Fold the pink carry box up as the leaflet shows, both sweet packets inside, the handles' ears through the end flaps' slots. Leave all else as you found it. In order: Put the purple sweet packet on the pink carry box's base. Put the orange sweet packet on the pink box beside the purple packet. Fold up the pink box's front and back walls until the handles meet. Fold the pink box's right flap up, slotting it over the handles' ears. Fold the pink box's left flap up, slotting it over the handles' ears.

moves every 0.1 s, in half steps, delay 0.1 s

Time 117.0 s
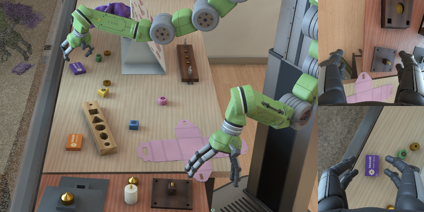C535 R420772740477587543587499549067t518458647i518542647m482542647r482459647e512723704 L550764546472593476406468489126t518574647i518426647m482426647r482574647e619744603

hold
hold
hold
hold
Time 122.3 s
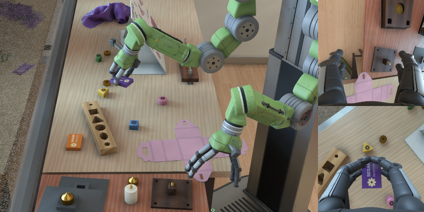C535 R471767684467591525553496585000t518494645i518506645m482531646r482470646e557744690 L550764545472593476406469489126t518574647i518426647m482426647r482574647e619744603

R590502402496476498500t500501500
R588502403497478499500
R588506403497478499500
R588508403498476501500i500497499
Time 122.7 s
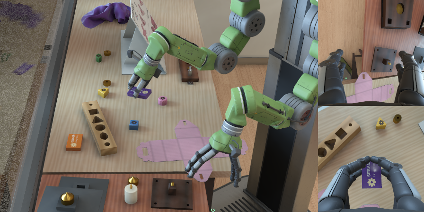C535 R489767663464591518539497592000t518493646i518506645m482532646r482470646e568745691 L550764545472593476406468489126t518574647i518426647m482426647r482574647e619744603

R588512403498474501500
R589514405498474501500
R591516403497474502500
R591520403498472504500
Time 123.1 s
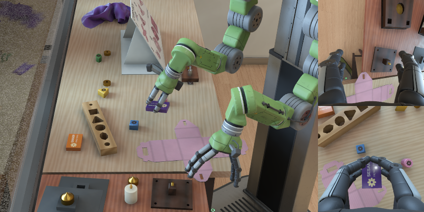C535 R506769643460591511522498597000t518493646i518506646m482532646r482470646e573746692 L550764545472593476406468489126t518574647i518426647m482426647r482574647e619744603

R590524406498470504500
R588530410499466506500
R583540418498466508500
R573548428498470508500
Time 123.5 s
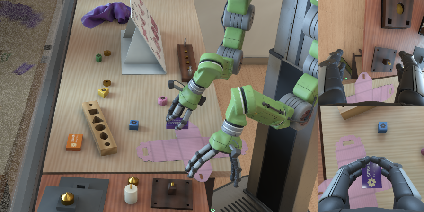C535 R524773624455589502502499600000t518493646i518506646m482532646r482470646e575748690 L550764545472593476406468489126t518574647i518426647m482426647r482574647e619744603

R556550446497478507500
R537546465498486504500
R520536483
R509522492
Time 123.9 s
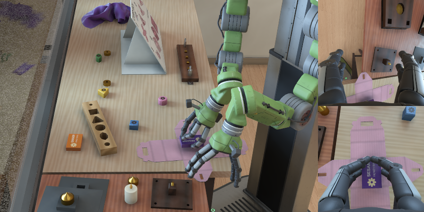C535 R536783612450587494486499599000t518493646i518506646m482532646r482470646e576750689 L550764545472593476406468489126t518574647i518426647m482426647r482574647e619744603

R503512498
hold
R501500502
hold
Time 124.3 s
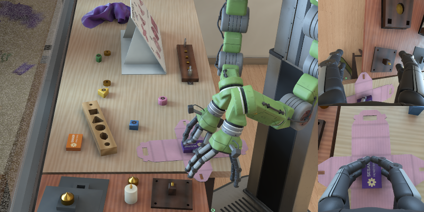C535 R537786611451587493485499599000t518493646i518506646m482532646r482470646e576751689 L550764545472593476406468489126t518574647i518426647m482426647r482574647e619744603

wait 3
R499500503
R498500504
hold
hold
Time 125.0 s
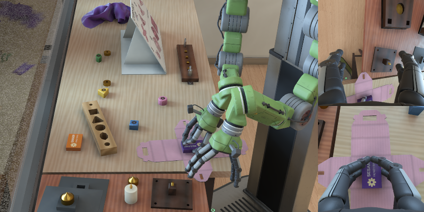C535 R536786611451587493485499599000t518493646i518506646m482532646r482470646e576751690 L550764545472593476406468489126t518574647i518426647m482426647r482574647e619744603

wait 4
R501500502
Rt500492502i500508502m500501501r500499501
Rt500470503i500530503m500513501r500486501
Rt500457501i500546501m500522500r500476500
Ri500541499m500521499r500475499
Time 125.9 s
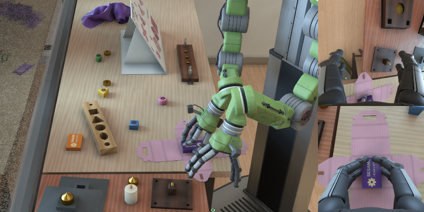C535 R536786611451587493485499599017t518482648i518515648m482535647r482467647e576751690 L550764545472593476406468489126t518574647i518426647m482426647r482574647e619744603

R501498502t500478497r500479498
hold
Rt500495499m500502500r500498500
R501498502r500503501
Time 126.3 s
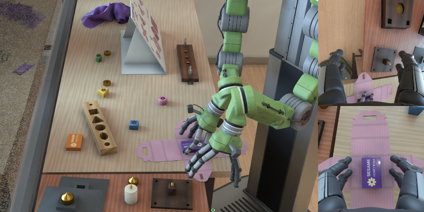C535 R536786611451587493485499599093t518445647i518555647m482555646r482441646e576751690 L550764545472593476406468489126t518574647i518426647m482426647r482574647e619744603

R499494503498500501500
R492484503496500500500
R479468504496498500500
R455450507493498500500
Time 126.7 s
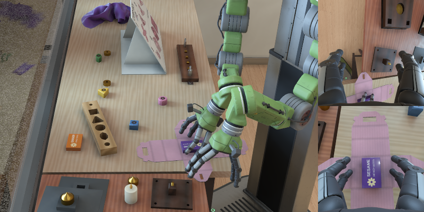C535 R536785612450587492485501599096t518444646i518556647m482556646r482443647e576751690 L550764545472593476406468489126t518574647i518426647m482426647r482574647e619744603

R430438508490500499500
R405440507489502497500
R391450507492502498500
R381460506494502499500
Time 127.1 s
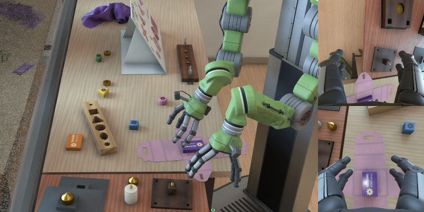C535 R522774613452587487485507599096t518444646i518556647m482556646r482444647e574750689 L550764545472593476406468489126t518574647i518426647m482426647r482574647e619744603

R376470504497504499500
R372478502499504498500
R371484500499504498500
R372490499
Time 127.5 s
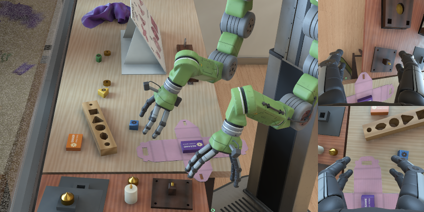C535 R497768613453587485487510599096t518444646i518556647m482556647r482444647e565747679 L550764545472593476406468489126t518574647i518426647m482426647r482574647e619744603

R374494498500504500500
R374498498500504500500
R373502497502504499500
R373506497503504498500
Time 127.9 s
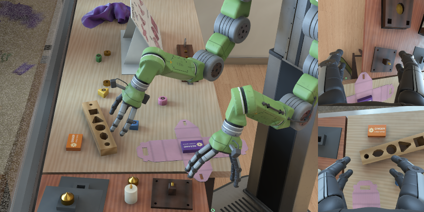C535 R470767613454588487490510599096t518444646i518556647m482556647r482444647e550741671 L550764545472593476406468489126t518574647i518426647m482426647r482574647e619744603

R375510496504506500500
R382518496507506500500
R394522496509506499500
R422522496509506499500
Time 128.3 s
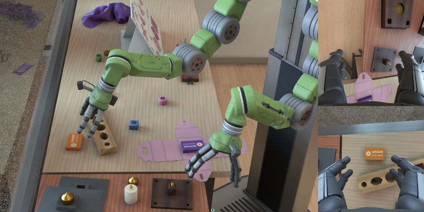C535 R444769612456589492494506600096t518444646i518556647m482556647r482444647e532731663 L550764545472593476406468489126t518574647i518426647m482426647r482574647e619744603

R451520497509504499500
R480514498506502501500
hold
R504500500
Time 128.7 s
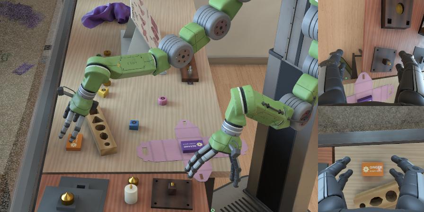C535 R432773612457590499497500600096t518444646i518556647m482556647r482444647e522721658 L550764545472593476406468489126t518574647i518426647m482426647r482574647e619744603

hold
R503500501
R504510502
R506522506
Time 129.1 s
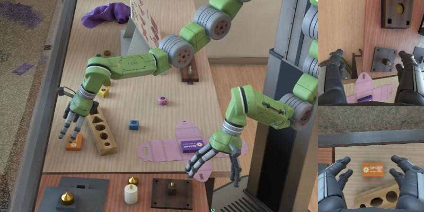C535 R432773612456590499497500600096t518444646i518556647m482556647r482444647e522721658 L550764545472593476406468489126t518574647i518426647m482426647r482574647e619744603

R505536508500502500500
R505544508
R505546504
R504540502
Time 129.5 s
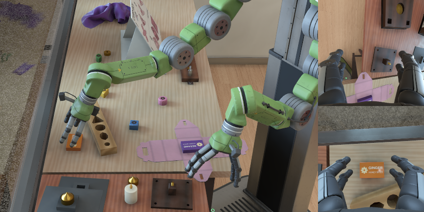C535 R432780613456590499498500600096t518444646i518556647m482556647r482444647e523723658 L550764545472593476406468489126t518574647i518426647m482426647r482574647e619744603

R501526502
R501516502
hold
hold
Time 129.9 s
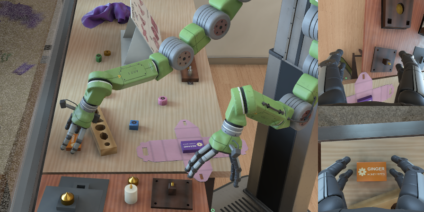C535 R433787613456590499498500600096t518444646i518556647m482556647r482444647e523723658 L550764545472593476406468489126t518574647i518426647m482426647r482574647e619744603

hold
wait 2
R504498502
hold
hold
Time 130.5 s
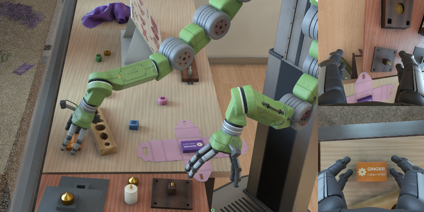C535 R433787613456590499498500600096t518444646i518556647m482556647r482444647e523724658 L550764545472593476406468489126t518574647i518426647m482426647r482574647e619744603

hold
R503496501t500506500i500495500m500494500r500505500
Rt500512500i500489500m500489500r500511500
Rt500511500i500488500m500488500r500511500
Rt500507500i500495500m500495500r500504500
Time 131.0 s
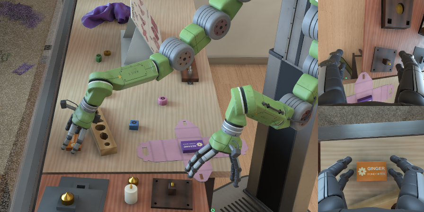C535 R433787613456590499498500600085t518450646i518551647m482551647r482448647e523724658 L550764545472593476406468489126t518574647i518426647m482426647r482574647e619744603

Ri500496500m500496500r500505500
R501498502t500494500i500496500m500495500
Rt500497501i500491500m500490500r500510500
Rt500502500i500487499m500485499r500514499
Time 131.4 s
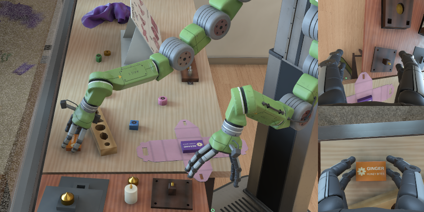C535 R433787613456590499498500600073t518455647i518544647m482545647r482454647e523724658 L550764545472593476406468489126t518574647i518426647m482426647r482574647e619744603

Rt500505500r500514499
hold
Ri500510501m500499500r500502500
Rr500503500
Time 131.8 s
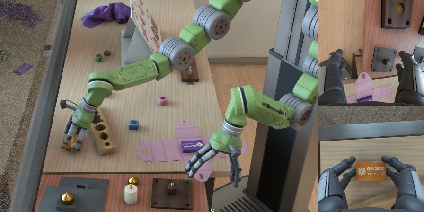C535 R433787613456590499498500600059t518457647i518532646m482543647r482455647e523724658 L550764545472593476406468489126t518574647i518426647m482426647r482574647e619744603

hold
Rr500504500
Rm500497500
R503492501t500505500i500495500m500499500r500501500
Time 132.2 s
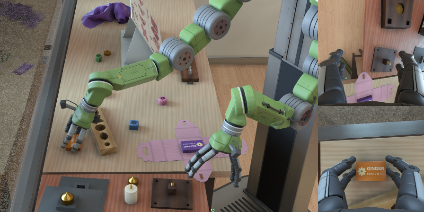C535 R433787613456590499498500600070t518457647i518543647m482545647r482454647e523724658 L550764545472593476406468489126t518574647i518426647m482426647r482574647e619744603

R506482501i500495500m500499500r500500499
R512466500502500499500t500505500m500499500r500500499
R520452497503496498500t500505500i500495500m500499500r500501500
R533436496507486496500t500505500i500495500r500501501
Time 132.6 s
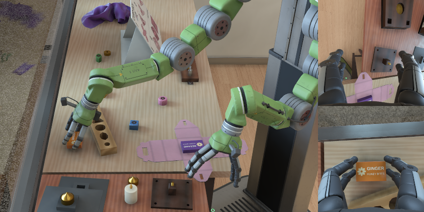C535 R434783613456590500497499600060t518462647i518538647m482546647r482453646e524724659 L550764545472593476406468489126t518574647i518426647m482426647r482574647e619744603

R555428494509474492500t500505500i500495500
R577430492510460486500t500505500i500495500r500501500e528516506
R599440488511450484500t500505500i500494500r500500499e532520506
R611454485511444484500t500505500i500494500r500500499
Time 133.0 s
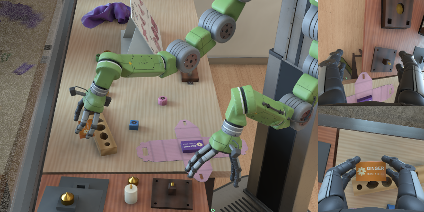C535 R446769611462593496476494597048t518469647i518532647m482546647r482453647e529727660 L550764545472593476406468489126t518574647i518426647m482426647r482574647e619744603

R620466484508444486500t500506500i500494500
R626480487506446487500t500506500i500494500r500500501
R627490489504448488500t500506500i500494500
R627498492503450489500t500506500i500494500
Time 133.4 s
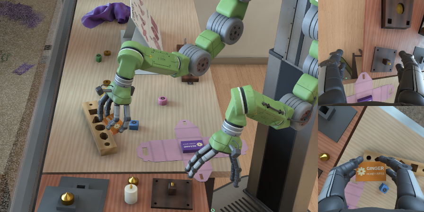C535 R471763608473596488441493580033t518476647i518525647m482545647r482452647e539732663 L550764545472593476406468489126t518574647i518426647m482426647r482574647e619744603

R628506493498450489500t500506500i500494500r500500499
R627512496496450490500t500506500i500494500r500499500
R627518499496450493500t500506500i500494500r500499500
R628522501494448494500t500505500i500494500
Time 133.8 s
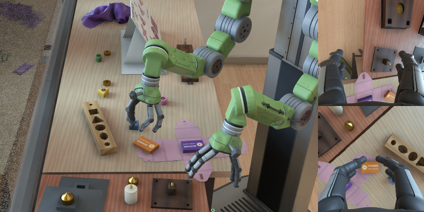C535 R497764606484596479416498555019t518484647i518518647m482545647r482452647e552737669 L550764545472593476406468489126t518574647i518426647m482426647r482574647e619744603

R625528504492446495500t500505500i500494500
R622534507490444495500t500505500i500494500
R615538511486442497500t500506500i500494500
R603542511483444499500t500506500i500494499
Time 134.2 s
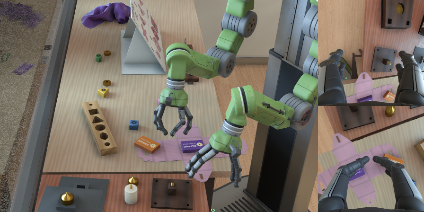C535 R522770606496595469402502520005t518490647i518511647m482545647r482452647e564743680 L550764545472593476406468489126t518574647i518426647m482426647r482574647e619744603

R587546514480448503500t500505500i500494499
R566546511482460502500t500503498i500494497m500493500r500507500
R544542510487476501500t500502500i500497500m500498500r500502500
R523532507493488500500i500497500m500495500r500505500
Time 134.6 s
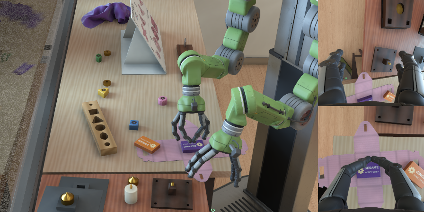C535 R538779608506591458401500487000t518494647i518507647m482542647r482454647e575748693 L550764545472593476406468489126t518574647i518426647m482426647r482574647e619744603

R509520504t500502500i500497500m500495500r500505500
R503510501
Rm500495500r500505500
R501500502m500495500r500505500
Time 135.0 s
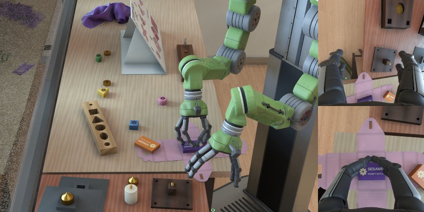C535 R540783608507590457401500484000t518494648i518507648m482537647r482459647e577749696 L550764545472593476406468489126t518574647i518426647m482426647r482574647e619744603

Rm500495500r500505500
Rm500495500r500505500
Rm500495500r500505500
Rm500495500r500505500
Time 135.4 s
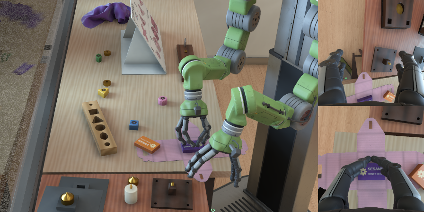C535 R540783608507590457401500484000t518494648i518507648m482532647r482465647e577749697 L550764545472593476406468489126t518574647i518426647m482426647r482574647e619744603

Rm500495500r500505500
R501500502m500495500r500505500
Rm500495500r500505500
Rm500495500r500506500
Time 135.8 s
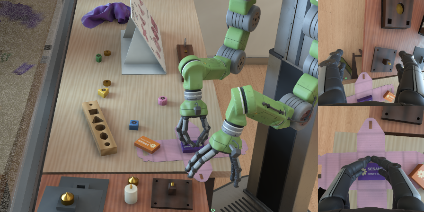C535 R540783608507590457401500484000t518494648i518507648m482526647r482470647e577750696 L550764545472593476406468489126t518574647i518426647m482426647r482574647e619744603

Rm500495500r500506500
Rm500495500r500506500
R497494499502504499500t500490499i500509499m500494500r500509500
R493484500505508497500t500487499i500515499m500501500r500501500
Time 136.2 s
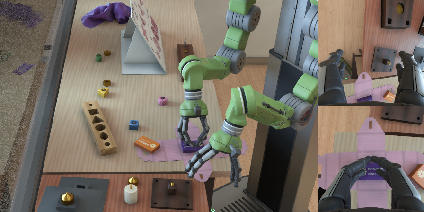C535 R540783608507590457401500484000t518494648i518507648m482520647r482477647e577750697 L550764545472593476406468489126t518574647i518426647m482426647r482574647e619744603

R486472497511520495500t500480499i500520499m500509500r500494500
R479464497519536493500t500480500i500520500m500515500r500486500
R472464494524550490500t500481500i500519500m500518500r500483500
R466470495524560490500t500485500i500516500m500516500r500484500
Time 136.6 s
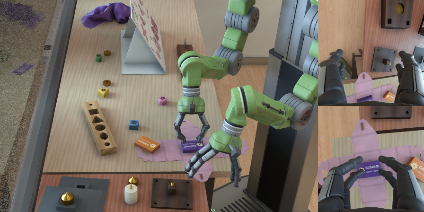C535 R537777608504593465400505503042t518470647i518529647m482529647r482471647e574748691 L550764545472593476406468489126t518574647i518426647m482426647r482574647e619744603

R460476497524568492500
R456478497522570493500
R452482499521572496500t500498500
R451486500519572500500
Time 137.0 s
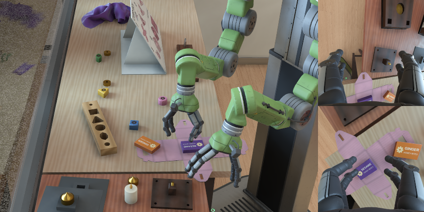C535 R528773607497598480413507550066t518459647i518541647m482542647r482459647e567744681 L550764545472593476406468489126t518574647i518426647m482426647r482574647e619744603

R448490504517572504500i500501500
R447492505514572508500
R446496508512572509500
R449498508510572513500
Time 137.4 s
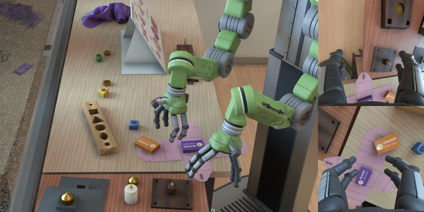C535 R517771608488599496450498586068t518458647i518542647m482542647r482458647e562739672 L550764545472593476406468489126t518574647i518426647m482426647r482574647e619744603

R449500513507572515500
R452502513506570517500
R455506514503570520500
R461508513502570522500
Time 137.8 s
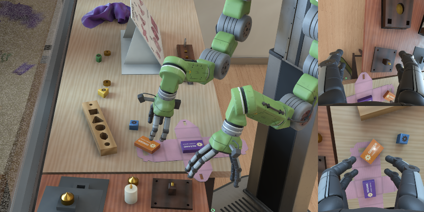C535 R506772611480597510499490599068t518458647i518542647m482542647r482458647e558738666 L550764545472593476406468489126t518574647i518426647m482426647r482574647e619744603

R465510512498568523500
R471512511496564524500
R476516510494552520500
R484514508493534516500
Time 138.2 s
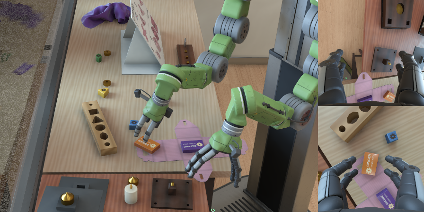C535 R499774613472594520546495589068t518458647i518542647m482542647r482458647e556739663 L550764545472593476406468489126t518574647i518426647m482426647r482574647e619744603

R490510506495520510500
hold
hold
hold
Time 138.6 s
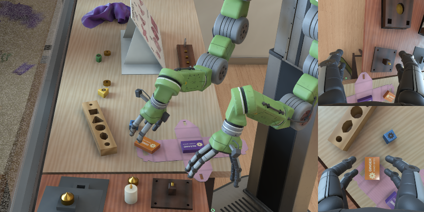C535 R496776614469593521557500582068t518458647i518542647m482542647r482458647e556741663 L550764545472593476406468489126t518574647i518426647m482426647r482574647e619744603

R502512503501500502500
R503528505502502503500
R505544504505502504500
R505548504505502504500
R502540503502502503500
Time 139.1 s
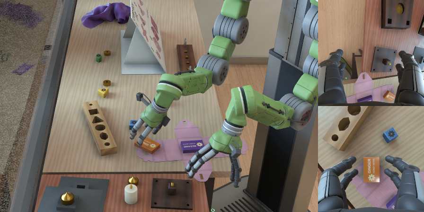C535 R497781614467592523557500582068t518458647i518542647m482542647r482458647e557742664 L550764545472593476406468489126t518574647i518426647m482426647r482574647e619744603

R502526503
hold
hold
hold
